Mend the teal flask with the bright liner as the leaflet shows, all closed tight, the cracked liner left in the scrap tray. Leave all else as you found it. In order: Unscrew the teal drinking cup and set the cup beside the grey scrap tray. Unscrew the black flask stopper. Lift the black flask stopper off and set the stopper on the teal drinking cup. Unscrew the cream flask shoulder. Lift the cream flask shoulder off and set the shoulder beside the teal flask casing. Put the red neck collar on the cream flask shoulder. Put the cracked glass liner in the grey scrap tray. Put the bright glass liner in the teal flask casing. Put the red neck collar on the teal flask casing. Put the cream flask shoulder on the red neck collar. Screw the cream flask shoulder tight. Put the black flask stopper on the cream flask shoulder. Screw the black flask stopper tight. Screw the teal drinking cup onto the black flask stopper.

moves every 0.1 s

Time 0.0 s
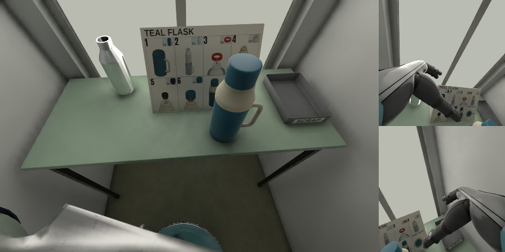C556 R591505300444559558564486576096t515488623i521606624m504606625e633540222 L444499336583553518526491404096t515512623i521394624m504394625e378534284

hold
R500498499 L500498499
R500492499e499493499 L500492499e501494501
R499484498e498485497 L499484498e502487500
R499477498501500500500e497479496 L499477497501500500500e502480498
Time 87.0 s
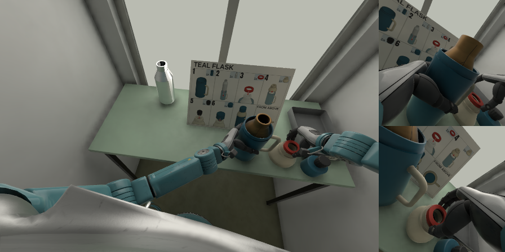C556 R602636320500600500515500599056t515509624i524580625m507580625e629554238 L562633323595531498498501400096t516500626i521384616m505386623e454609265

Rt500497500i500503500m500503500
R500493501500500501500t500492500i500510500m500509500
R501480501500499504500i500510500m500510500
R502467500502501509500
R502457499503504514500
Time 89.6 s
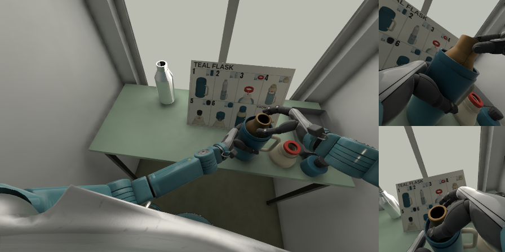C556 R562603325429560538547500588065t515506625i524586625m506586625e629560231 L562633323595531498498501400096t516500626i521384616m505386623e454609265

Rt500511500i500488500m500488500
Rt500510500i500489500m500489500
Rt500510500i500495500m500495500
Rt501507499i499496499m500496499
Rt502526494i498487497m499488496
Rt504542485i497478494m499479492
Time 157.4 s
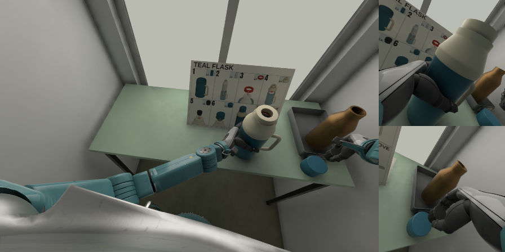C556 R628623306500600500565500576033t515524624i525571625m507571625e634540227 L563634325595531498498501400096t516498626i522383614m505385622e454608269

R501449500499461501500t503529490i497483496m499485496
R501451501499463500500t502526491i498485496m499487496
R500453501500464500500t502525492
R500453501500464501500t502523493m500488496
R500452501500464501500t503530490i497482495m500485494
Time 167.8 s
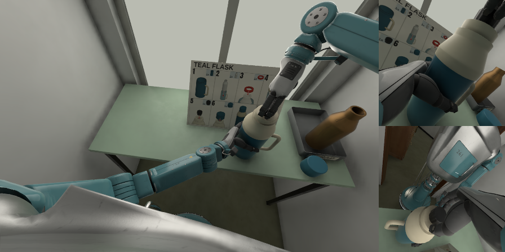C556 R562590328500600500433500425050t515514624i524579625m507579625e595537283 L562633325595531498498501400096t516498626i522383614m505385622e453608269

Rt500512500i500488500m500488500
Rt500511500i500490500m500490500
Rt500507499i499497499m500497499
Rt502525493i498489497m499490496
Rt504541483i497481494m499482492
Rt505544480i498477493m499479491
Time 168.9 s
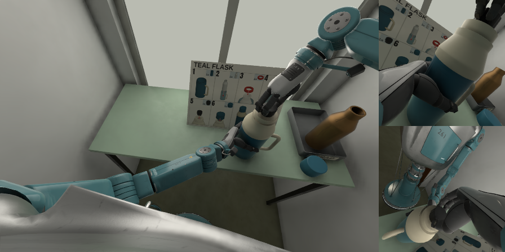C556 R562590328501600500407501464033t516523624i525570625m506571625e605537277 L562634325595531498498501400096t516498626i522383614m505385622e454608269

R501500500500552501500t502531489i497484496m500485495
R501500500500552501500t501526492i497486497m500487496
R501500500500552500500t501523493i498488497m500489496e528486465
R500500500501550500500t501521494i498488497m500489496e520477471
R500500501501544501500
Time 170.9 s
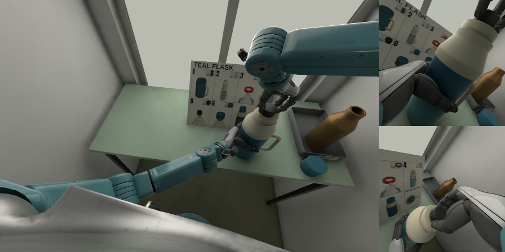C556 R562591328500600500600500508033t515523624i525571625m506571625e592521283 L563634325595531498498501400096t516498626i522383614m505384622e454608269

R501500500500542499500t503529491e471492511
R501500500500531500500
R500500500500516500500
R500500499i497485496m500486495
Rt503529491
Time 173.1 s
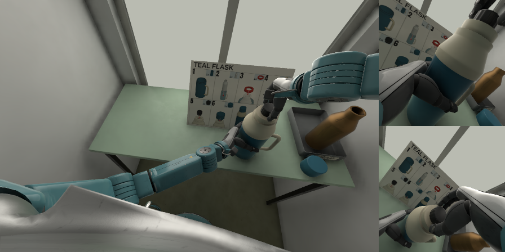C556 R562591328501600500511500599053t515513625i524581626m506581626e612514265 L562634325595531498498501400096t516498626i522383614m505384622e454608269

R501501500500452501500
R501500501500458501500e508493485
R501499502500465501500
R501499503500470500500
R501500502500471500500e509519497
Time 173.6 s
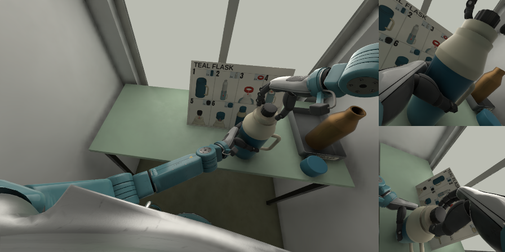C556 R562590328501600500445500584053t515513625i524581626m506581626e618512258 L563634325595531498498500400096t516498626i522383614m505384622e454608269

R501500501500469500500e515539498
R501501500500466500500e512547500
R500501501500464500500e504544506
R500501501500458500500
R500501500500451500500
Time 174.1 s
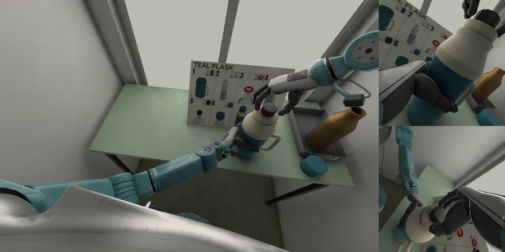C556 R562590328500600500405500531053t515513625i524581626m506581626e620532261 L562634325595531498498500400096t516498626i522383614m505384622e453608269

R500500500500448500500
R500500501500448500500
R500500501500448499500
R499501501500450499500e459498534
R499501501500456499500
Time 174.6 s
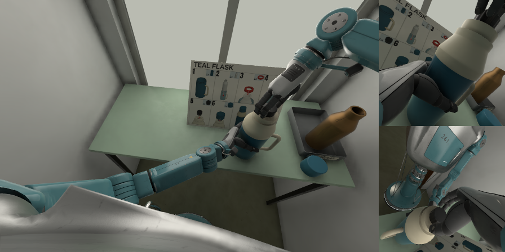C556 R561590328498600500418499443053t515513625i524581626m506581626e604538278 L563633325595531498498500400096t516498626i522383614m505384622e454608269

R500500501501466498500
R501500500501481498500
R502500501500493498500
hold
hold
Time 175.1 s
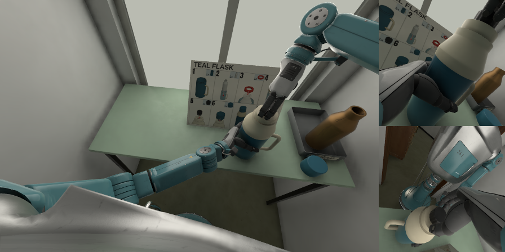C556 R562590328500600500434500425053t515513625i524581626m506581626e595537283 L563633325595531498498500400096t516498626i522383614m505384622e453608269

Rm500499500
Rt500506500i500494500m500493500
Rt500511500i500488500m500488500
Rt500512500i500488500m500488500
Rt500505499i500496499m500497499
R500500500t501520494i499491497m500491496
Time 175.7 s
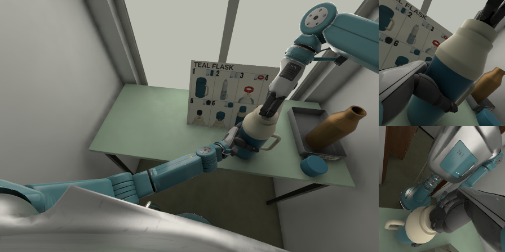C556 R562590328500600500434500425037t515520625i524571626m506572626e595537283 L563633325595531498498500400096t516498626i522383614m505384622e453608269

Rt503537486i498483494m499483492
Rt505545480i497478493m499478491
Rm499478491
R500500500500509500500t506545479i497476492m499476490e507496496
R499500500500522500500i498476492
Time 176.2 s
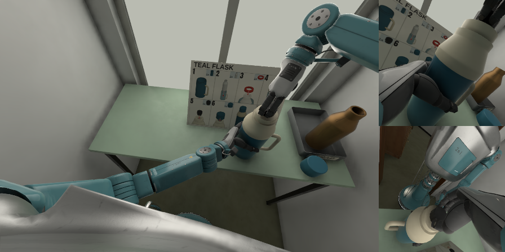C556 R562591328501600500427501432033t516523624i523571625m505570625e596537282 L562634325595531498498500400096t516498626i522383614m505384622e453608269

R500500500500535500500t505543481i498477493m500478491
R500500500500545501500t504541482i498478493m501480492e539499470
R500500500501550501500t503537485i498481494m501482493
R500500500501552501500t502533488i499483495m501484494e537491464
R501500501500552501500t501529490i499485496m501485495
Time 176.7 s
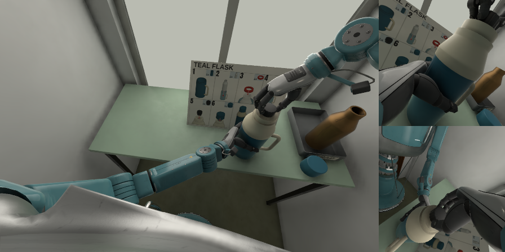C556 R562591328501600500400501509033t516523624i524570625m506571625e614535268 L562634325595531498498500400096t516498626i522383614m505384622e453608269

R501500501500551501500t501527492i498486497m500486496
R500500501501546501500t501525493i498488497m500487496e516478475
R501500500501540501500i498487497
R501500500500537500500t502527492
R501501500500535500500t503530490i498485496m499485494
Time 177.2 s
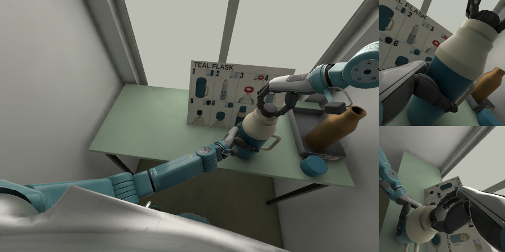C556 R562591328501600500435500576034t515522624i524570625m507571625e622524257 L563634325595531498498501400096t516498626i522383614m505384622e454608269

R500501500500534500500t503533488i497484495m499483493e501497498 Le499500500
R500501500500534501500t504535487i497482495m499482493e501510501
R501501501500537501500t505537485i497481494m499481492
R501500501500543500500t505538485m499480492
R501500501500548500500
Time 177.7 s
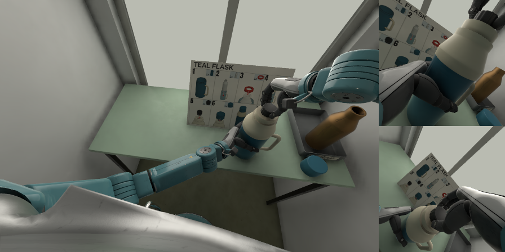C556 R562591328500600500498500600033t515523624i524570625m506571625e620524259 L563633325595531498498501400096t516498626i522383614m505384622e453608269

R501500501500551500500t504536486m499481493e476498530
R501500501500553500500
R500500501500553500500t503534487i498482495m500482493e465499535
R500500500500552500500t503533488i498483495m500483494
R501500500500552499500e464505529
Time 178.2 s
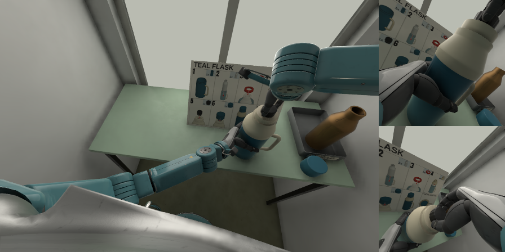C556 R562591328499600500580500560033t515523624i524570625m506571625e605525276 L563634325595531498498500400096t516498626i522383614m505384622e454608269

R500501499500552499500t503532489m499484494e462496525
R500501500500552499500i498484496m500484494e460483520
R500500500500549500500e461481516
R500500500500542500500e471491511
R500500499500531500500
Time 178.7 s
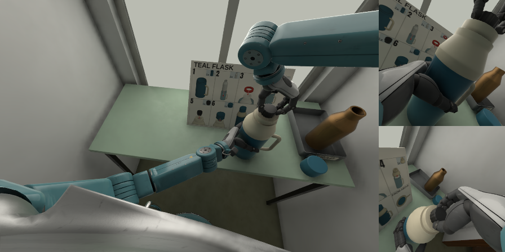C556 R562591329500600500598500480033t511523624i524570625m507572625e586520285 L563634325595531498498501400096t516498626i522383614m505384622e454608269

R500500499500517500500t508530490i497485496
hold
Rt511528491i497486496
Rt512528491i497487496m498483494
hold
R500500500500505501500t513529491
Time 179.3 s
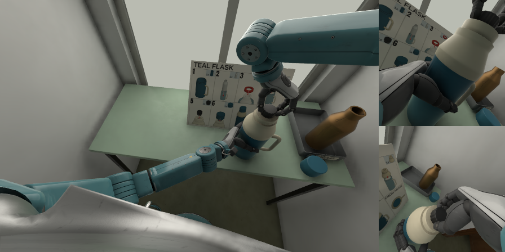C556 R562591328501600500596499471033t509523624i524569625m507572625e584521286 L563634325595531497497501400096t515498626i522383615m505385623e453608269

R500500500500510501500 Lt500454495m498534502
R499500500500509500500t515530490i498486496m499482494
R499501499500505500500
Rt514531489m498481493
hold
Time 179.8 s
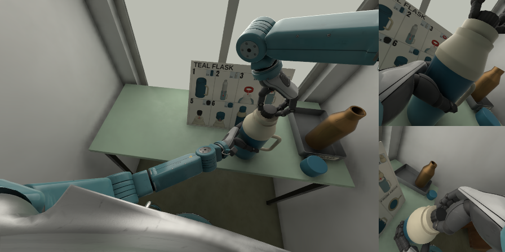C556 R562591329501600501593499462033t511523624i525568625m507572626e583522287 L563634325595531497497501400096t515498626i522383615m505385623e453608270

hold
Rt509519495i497492498m500488496
R500500500500500501500t501503500i499498500m501498500
R500500500500499501500t499499500i499500500m501501500
Rt499499500i500501500m501502500
R500501499500498500500t500499500i500502500m500502500
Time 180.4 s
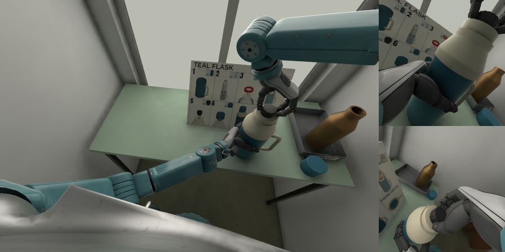C556 R562591328500600501593500463038t512520624i525571626m507574626e583522287 L563634325595531498498501400096t516498626i522383615m505385622e453608269

R500499500t500498500i500502500m500503500
R500490500t501493500i499506500m500507500
R501479500t502487500i499513500m500511500e499481497
R510469499503501499500t503485500i499516500m500514500e504470490
R520465498507503497500t502484500i499517500m499516500e511464483
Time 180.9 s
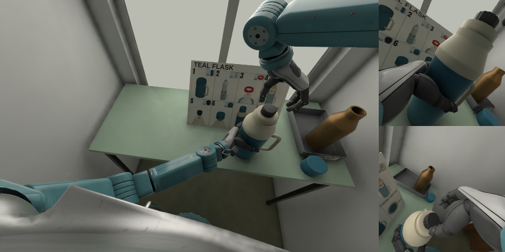C556 R565581328502600504593500463066t514506624i524586626m507588626e584515285 L563634325595531498498500400096t516498626i522383615m505385622e454608269

R535475497509502496500t501484500i499517500m499517500e520469479
R546488495509500496500t501488500m500511499e530478475
R552496492509500496500t501494500m500505499 Lt501454496
R552499487510500496500
R550501481510499496500e543501467
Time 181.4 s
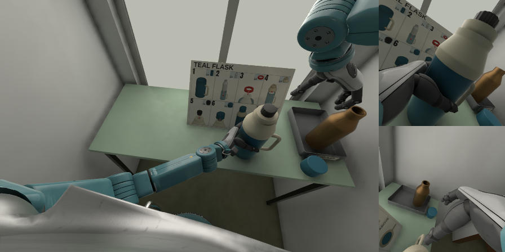C556 R589576324509597522593500463094t515492624i524601626m506601625e600505272 L563633325595531498498501400096t516498626i522383615m505385622e453608269

R548501476509499496500
R545500471509500496500
R542501466509500496500
R538501462509500496500e539518450
R534503459509500496500e539532446
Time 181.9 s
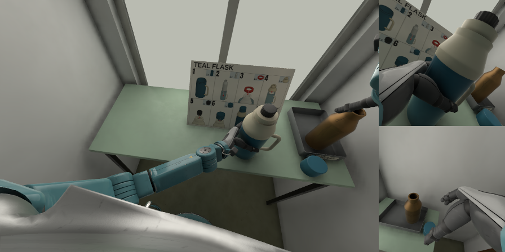C556 R612576308514591538593500464094t515492624i524601626m506601625e622509249 L563634325595531498498501400096t516498626i522383615m505385622e454608269

R531511459509500496500e535543444
R527520462509500496500e526549448
R518528473508500496500e516541463
R511532484507500496500e507532477
R506534491506500497500e504531486
